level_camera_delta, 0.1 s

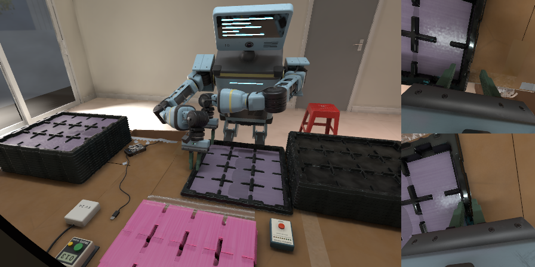R -42 537 756, -9 95 -31, -96 -1 26, 19. L 12 521 955, -6 98 -20, -96 0 29, 56. Camera 560, -1 45 89, 100 3 0

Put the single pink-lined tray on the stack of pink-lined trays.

R502499500500500499482 L500500500
